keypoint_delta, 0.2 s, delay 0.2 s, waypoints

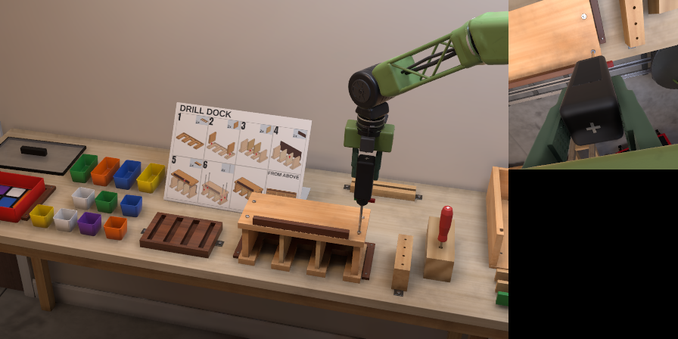R 273 915 1447, 0 100 -1, 97 0 -25, 41. Base. Camera 1224, 0 53 85, 100 -1 0

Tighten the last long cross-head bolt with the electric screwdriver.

R500503500508500497489500502 B500500500
